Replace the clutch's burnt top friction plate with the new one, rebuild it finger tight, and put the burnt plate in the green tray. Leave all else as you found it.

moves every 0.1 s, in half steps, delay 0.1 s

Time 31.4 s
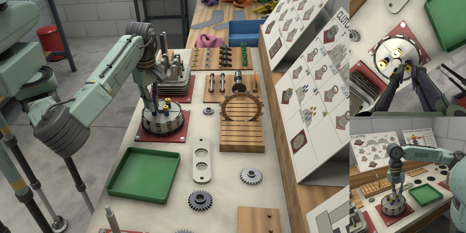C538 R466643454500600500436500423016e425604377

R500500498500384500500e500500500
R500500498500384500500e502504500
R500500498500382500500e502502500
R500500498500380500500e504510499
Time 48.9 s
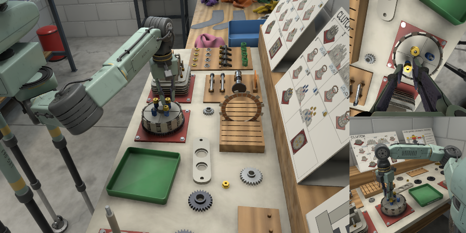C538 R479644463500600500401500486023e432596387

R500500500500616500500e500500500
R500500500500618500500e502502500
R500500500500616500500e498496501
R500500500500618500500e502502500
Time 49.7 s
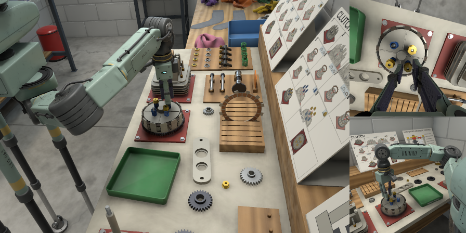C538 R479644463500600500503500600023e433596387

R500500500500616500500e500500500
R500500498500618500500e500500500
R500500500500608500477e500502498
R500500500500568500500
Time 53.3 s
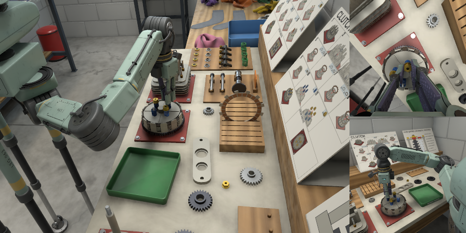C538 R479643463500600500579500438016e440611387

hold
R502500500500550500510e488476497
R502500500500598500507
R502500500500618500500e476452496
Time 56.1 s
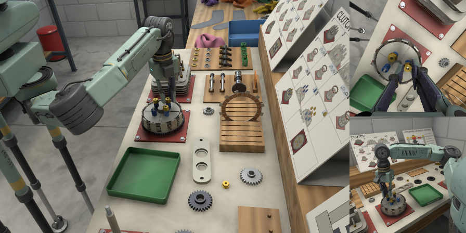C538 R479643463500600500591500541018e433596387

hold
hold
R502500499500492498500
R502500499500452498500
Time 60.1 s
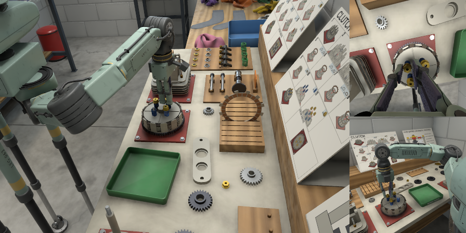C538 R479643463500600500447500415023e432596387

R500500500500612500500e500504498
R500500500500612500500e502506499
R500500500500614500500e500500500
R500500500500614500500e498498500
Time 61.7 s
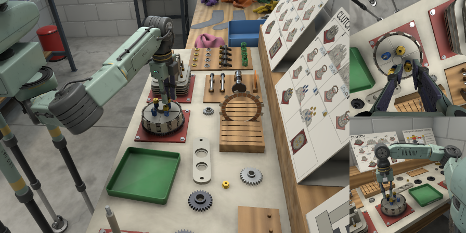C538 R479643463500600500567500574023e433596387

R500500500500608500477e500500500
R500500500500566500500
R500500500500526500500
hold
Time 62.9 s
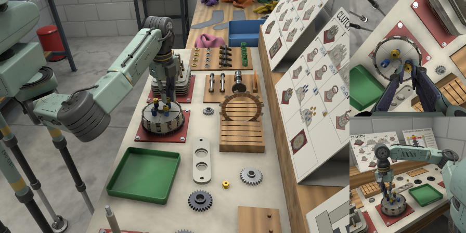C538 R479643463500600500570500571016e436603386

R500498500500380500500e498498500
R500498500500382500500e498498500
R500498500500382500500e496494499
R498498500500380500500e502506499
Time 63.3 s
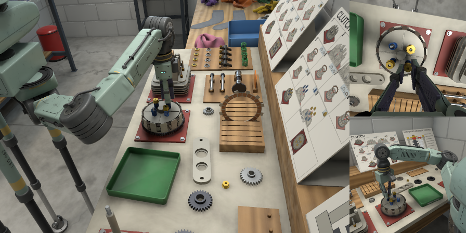C538 R479643463500600500489500599016e437604386

R498498500500380500500e500504498
R499498498500378500500e498498500
R499498498500378500500e498498500
R499498498500380500500e496494499
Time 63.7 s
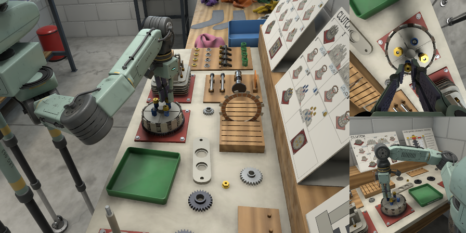C538 R479643463500600500410500544016e437604386

R500498498500380500500e502504500
R500498498498378500500e500496502
R500498498498378500500e502502500
R501498496500380500500e498496500
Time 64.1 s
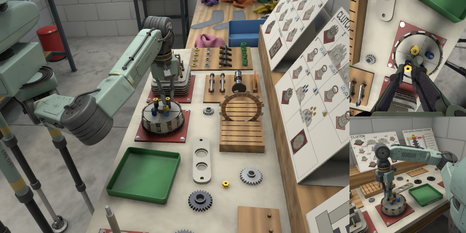C538 R479643463500600500409500458016e437604386

R501498496500378500500e498498500
R501498496498382500500e500496502
R502498499498380500500e502502500
R502498499500382498500e500500500
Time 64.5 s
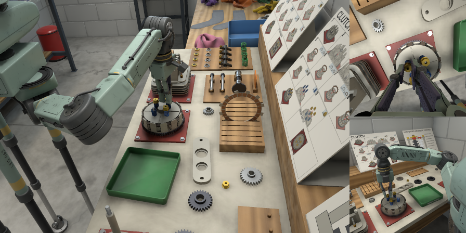C538 R479643463499600500476500403016e437604386

R502498499500380498500e502504500
R502498499500380498500e500502500
R502498499500388500500e506514500
R502498499500430498500
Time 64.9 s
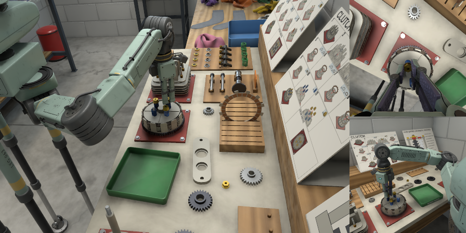C538 R479643463499600500551500414016e437605386

R502498499500474498500
hold
hold
R502498500500548500510e490478500
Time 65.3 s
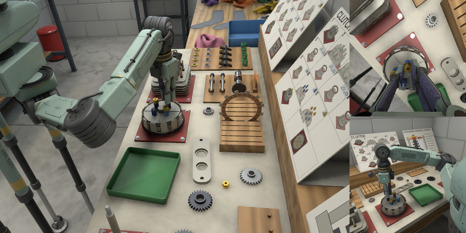C538 R479643463500600500575500434016e438607386

R502498500500596500507
R502498499498616500500e477452501
R500500498500618500500e473446501
R500500500500616498500e479462501
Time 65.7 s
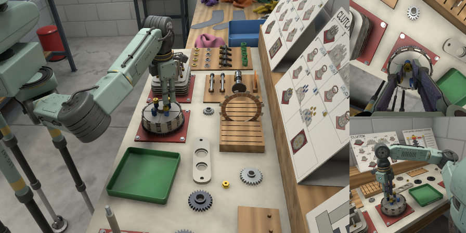C538 R479643463500600500518500402023e433598387

R500500500500614500500e491484502
R500502500500616500500e502502500
R500500500500618500500
R500500502500616500500e502502500
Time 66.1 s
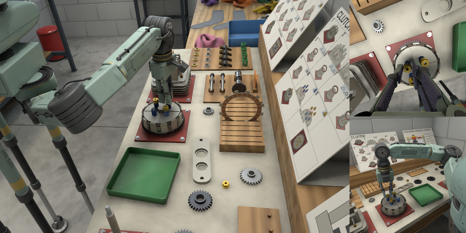C538 R479643463500600500438500422023e432595387

R500500500500616500500e502504500
R502500500500614500500e500502500
R500500500500616500500e500502500
R500500500500616500500e498496500
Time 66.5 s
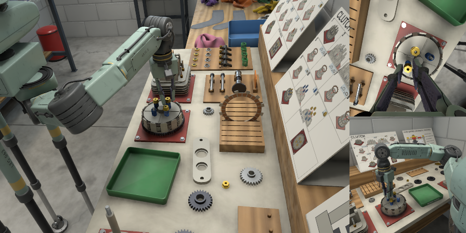C538 R479643463500600500400500496023e432596387

R500500500500616500500e500502498
R500500500500616500500e498498500
R500500500500616500500e500502500
R500498500500614500500e502502500
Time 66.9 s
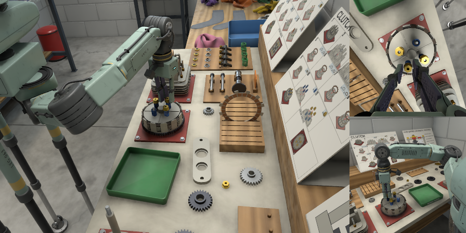C538 R479643463500600500424500566023e432596387

R500500500500614500500e500498500
R500500500500616500500e500502498
R500500500500616500500e498496500
R500500500500616500500e500502500
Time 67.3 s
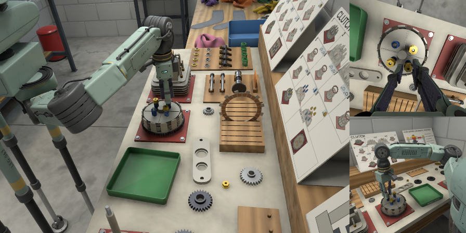C538 R479643463500600500500500600023e432596387

R500500500500616500500e498498500
R500500500500616500500e500500500
R500500500500608500477e507512498
R500500500500568500500e509520496
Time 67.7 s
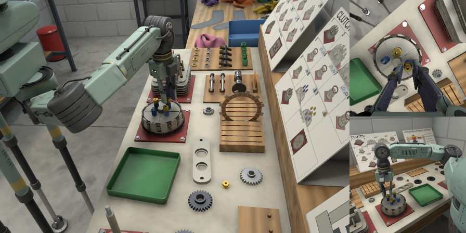C538 R479643463500600500575500566023e432595387

R500500500500526500500
hold
hold
hold
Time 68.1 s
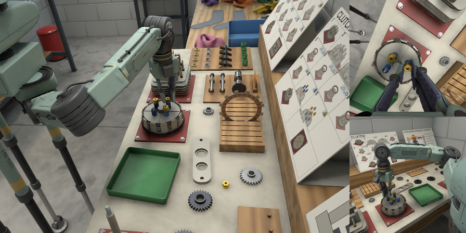C538 R479643463500600500592500540017e433598387

R500500500500492500500
R500500500500452500500
R500500500500408500500
R500500500500386500500e519540499
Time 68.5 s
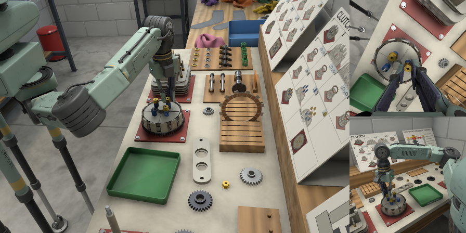C538 R479643463500600500580500561016e436602386

R500500500500384500500e504512499
R500500500500384500500e498498500
R500500500500382500500e498498500
R498500500500380500500e500502500
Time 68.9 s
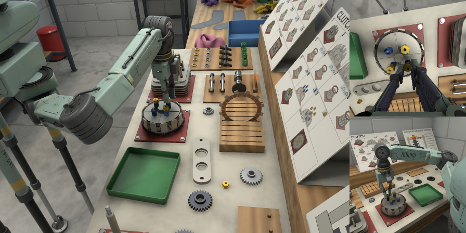C538 R479643463500600500518500598016e436604386

R498500500500382500500e502504500
R499500498500382502500e498494500
R499500498500384502500e502502500
R499500498500382500500e500500500
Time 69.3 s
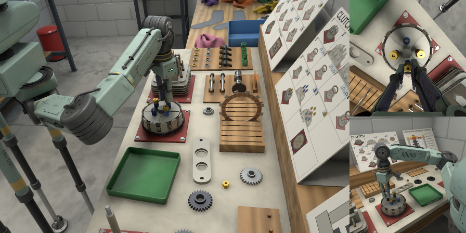C538 R479643463500600500435500576016e437604386

R500500498500382500500e502504500
R500500498500382500500e498494501
R500500498498380500500e502504500
R501500496498382500500e498498500
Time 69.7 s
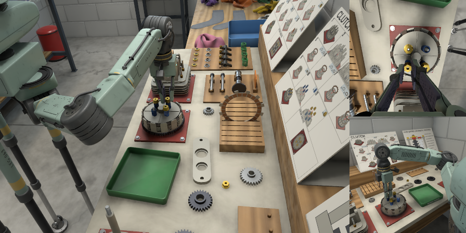C538 R479643463500600501401500489016e437605386

R501500496500380500500e500500500
R501500496500384500500e498496500
R502500499498382500500e502500500
R502500499498382500500e500498500
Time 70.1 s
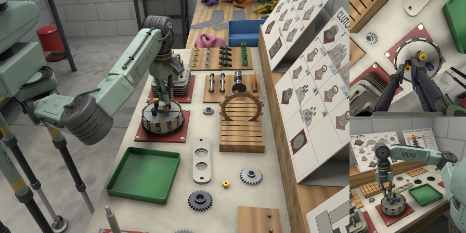C538 R479643463500600500436500423016e437604386

R502500499500382500500e496494499
R502500499500380500500e498498500
R502498499500390498500
R502494499500432498500e508518500
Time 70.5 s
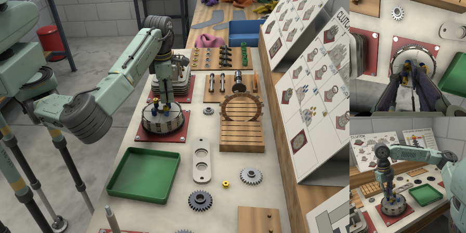C538 R479643463500600500527500404016e437606386

R502490499500474500500
R502488499
R502488499500500498500
hold
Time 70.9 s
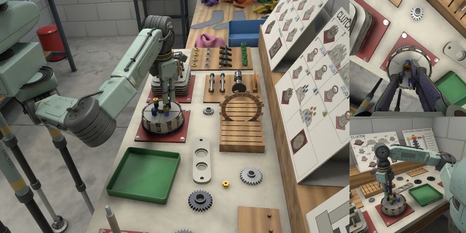C538 R479643463499600500547500412016e438607387

hold
R502494500
R502498500500510498510
R502498499500548498507e490480500
R502500499500588498500
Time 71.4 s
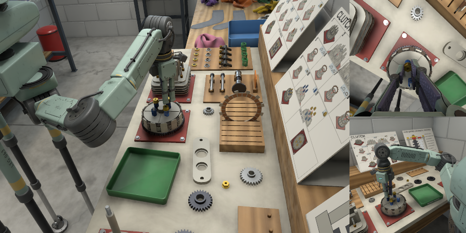C538 R479643463499600500545500411016e438607387

R500500500500608500500e477454501
R500500502500612500500
R500500500500612500500
R500500500500612500500e489482501
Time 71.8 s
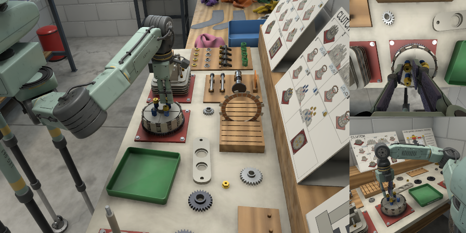C538 R479643463500600500474500403023e434598387

R500500500500612500500e498498500
R500500500500614500500e500498500
R500500500500612500500e502504499
R500500500500604500477
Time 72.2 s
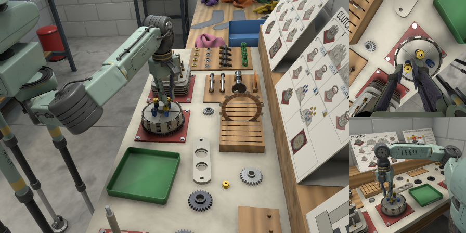C538 R479643463500600500407500464023e433596387

R500500500500566500500
R500500500500526500500
hold
hold
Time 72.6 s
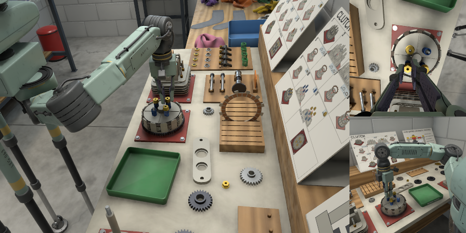C538 R479643463500600500400500503017e432595387

hold
hold
hold
R500500500500492500500
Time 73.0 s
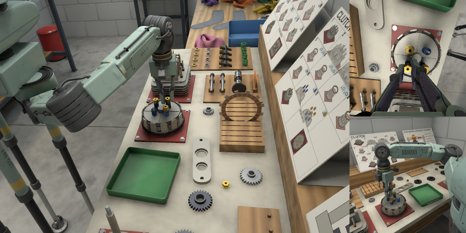C538 R479643463500600500400500503016e432595387

R500500500500454500500
R500500500500412500500e521540497
R500500500500392500500
R500500500500386500500e523546499
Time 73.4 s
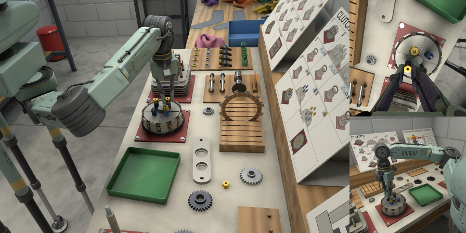C538 R479643463500600500408500461016e435602386

R500500500500384500500e506516500
R500500500500386500500e500500500
R500500500500388500500e498494501
R500500500500388500500e502504500
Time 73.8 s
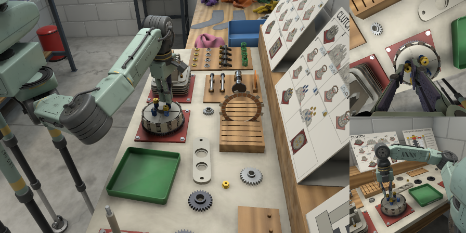C538 R479643463500600500459500409016e437604386

R500500500500390500500e500500500
R500498500500394500500e504506501
R500494500500434500500
R500490498500476500500
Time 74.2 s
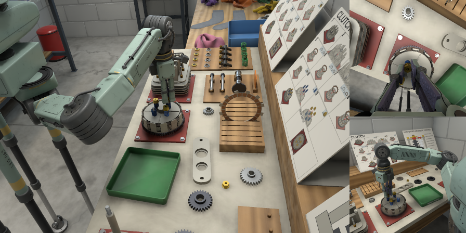C538 R479643463500600500538500407016e437605386

hold
R498496500
hold
hold
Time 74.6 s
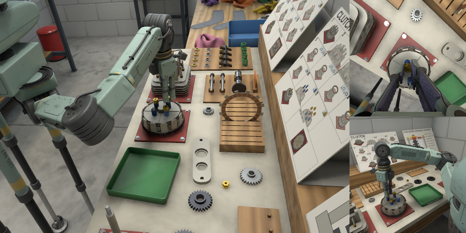C538 R479641463500600500548500412016e437605387

R500482500
R506470493500508500500
R524478469500534500500e485480494
R544496441500562500500e473482483
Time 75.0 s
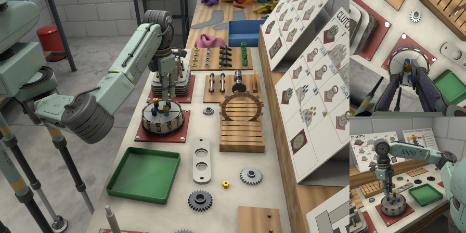C538 R479638462500600500546500411016e437604387

R557514421500582500500e470490478
R564526415500594500500e472496479
R565532411500596500500e478498482
R565532411499596498500e483498487
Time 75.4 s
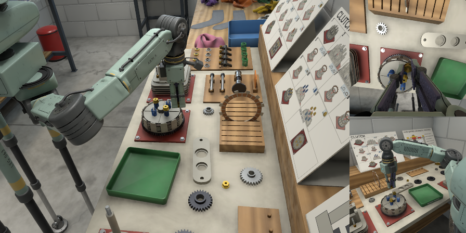C538 R491640447499600500490500400016e431601383

R565532413499596498500e490502491
R565534411498598500500e497502497
R566534409498596500500e504502501
R567532412499594498500e511506505
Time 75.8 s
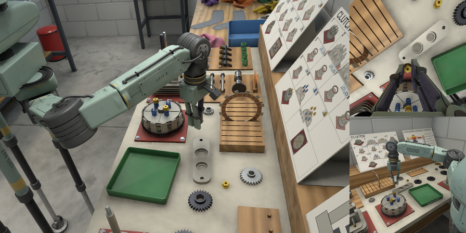C538 R505647428499600501427500431016e429602381

R567532414499596498500e518508511
R564536417498592500500e521514514
R547552435498570500500e519524507
R530566462499544498500e513530499
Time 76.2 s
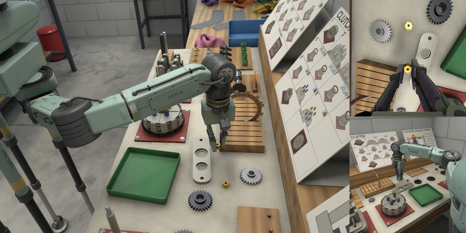C538 R518654409499600501400499494016e433604383

R514562485499520498500e505526495
R504542499
R500522502
R500508502500498500510
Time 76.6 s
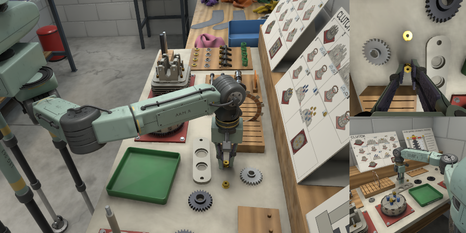C538 R522667404500600500401500515016e435610382

R500500500500500500509
hold
hold
R500500502
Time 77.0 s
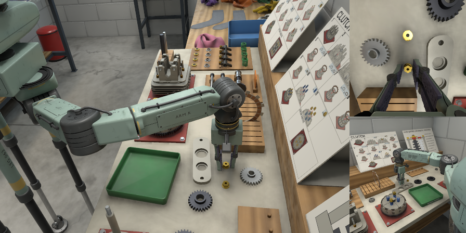C538 R522667404500600500401500515025e435610382

hold
hold
hold
R500486500
R498468501500502500500
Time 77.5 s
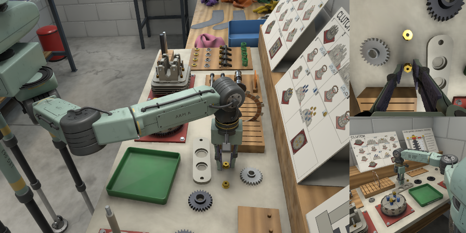C538 R522667404500600500401500515025e435610382

R489448510500516500500
R478438521500536500500e487460503
R461444542500566500500e475450500
R446458559500590500500e466448496
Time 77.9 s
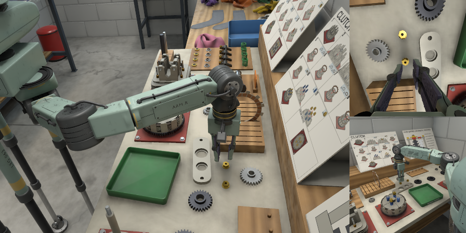C538 R520657407500600500404500527025e433605383

R440468566500600500500e464448497
R438470565502604500500e468466494
R438470567502604500500e475484492
R438470565501602502500e481490493
